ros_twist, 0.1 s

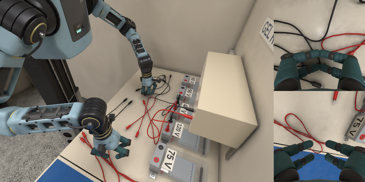R 280 -342 86, 14 0 -99, 99 -5 14, 25, tips 19 -20 109, 19 20 109, -19 20 109, -19 -20 109. L 418 91 13, 18 -9 -98, -46 -89 0, 0, tips 19 6 107, 19 -5 108, -19 -6 107, -19 6 107. Base. Camera 386 -580 580, -6 78 -63, 100 7 -2

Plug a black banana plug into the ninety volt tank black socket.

right_twist: {linear: {x: 0.000, y: 0.000, z: 0.000}, angular: {x: 0.00, y: 0.00, z: 0.00}}
right_gripper: {position: 0.025}
right_thumb: {thumb_x: 0.000, thumb_y: 0.000, thumb_z: 0.000}
right_index: {index_x: 0.000, index_y: 0.000, index_z: 0.000}
right_middle: {middle_x: 0.000, middle_y: 0.000, middle_z: 0.000}
right_ring: {ring_x: 0.000, ring_y: 0.000, ring_z: 0.000}
left_twist: {linear: {x: 0.000, y: 0.000, z: 0.000}, angular: {x: 0.00, y: 0.00, z: 0.00}}
left_gripper: {position: 0.030}
left_thumb: {thumb_x: 0.000, thumb_y: 0.000, thumb_z: 0.000}
left_index: {index_x: 0.000, index_y: 0.000, index_z: 0.000}
left_middle: {middle_x: 0.000, middle_y: -0.033, middle_z: -0.001}
left_ring: {ring_x: 0.000, ring_y: 0.027, ring_z: -0.006}
cmd_vel: {linear: {x: 0.000, y: 0.000}, angular: {z: 0.00}}
